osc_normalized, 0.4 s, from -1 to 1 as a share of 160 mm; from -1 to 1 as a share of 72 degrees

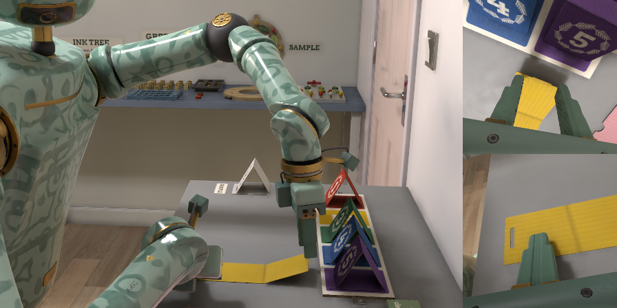R 423 -13 709, -2 83 -56, 100 2 0, 0. L 612 15 751, 9 1 -100, 18 -98 0, 38. Base. Camera 583 -962 1200, -10 95 -29, 99 10 0

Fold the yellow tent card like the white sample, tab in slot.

[0.000, 0.000, 0.000, 0.000, 0.000, 0.000, 1.00, 0.064, -0.002, 0.018, -0.027, 0.048, 0.455, 0.87, 0.000, 0.000, 0.000]
